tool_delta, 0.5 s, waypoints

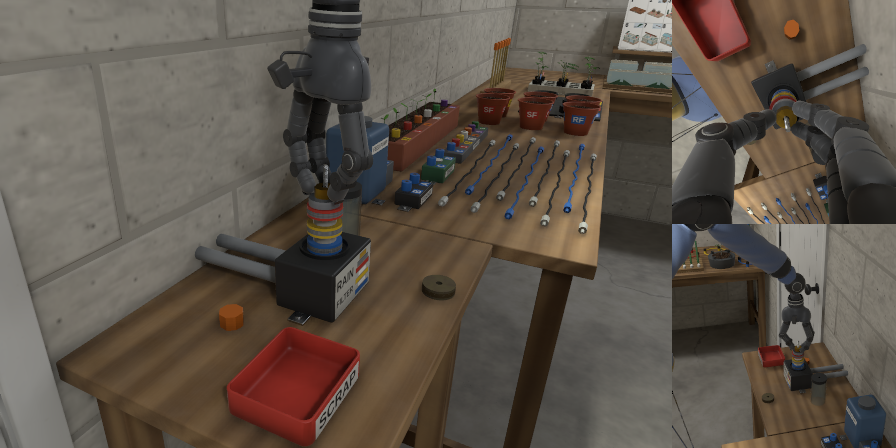R -8 224 609, -4 100 3, -60 -5 80, 20, tips 0 -22 176, 15 20 179, -15 21 178. Camera 398, 1 42 91, 100 -2 0

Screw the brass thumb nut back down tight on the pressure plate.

R503501500500496584484t500504497i500497497m500497497
